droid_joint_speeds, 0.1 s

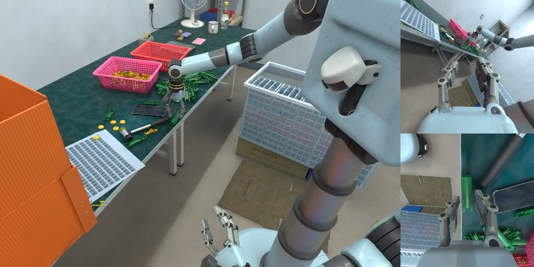R joints -1 49 65 -128 73 -69, 323 -619 34, 0 0 -100, 76 -65 0, 34. L joints 8 0 69 -90 90 -62, 400 15 162, 0 -100 0, -75 0 66, 40. Torso joints 548. Camera 576 346 744, -28 -72 -64, -94 33 5

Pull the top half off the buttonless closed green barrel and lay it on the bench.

[0.09, -0.08, -0.16, -0.08, -0.04, -0.09, 0.67, 0.00, 0.00, -0.01, 0.00, 0.00, 0.00, 0.61, 0.000]
